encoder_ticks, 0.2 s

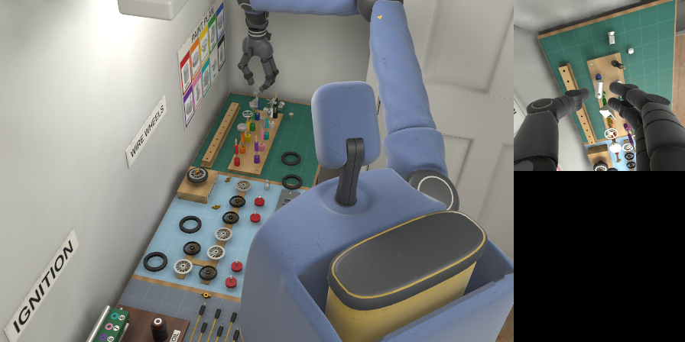R joints 121 24 -134 71 -72 36 -78, 945 -295 159, -2 -1 -100, -87 -49 2, 31, tips 0 -28 177, 15 26 178, -15 26 178. Torso joints 559. Base. Camera -551 519 1249, 66 -36 -66, -47 -88 1
3422,2315,524,2856,1233,2455,1166,31,0,-28,177,15,26,178,-15,26,178,559,0,0,2048

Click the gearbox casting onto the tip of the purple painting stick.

3426,2315,529,2835,1209,2465,1205,32,0,-28,177,15,26,178,-15,26,178,559,0,0,2048
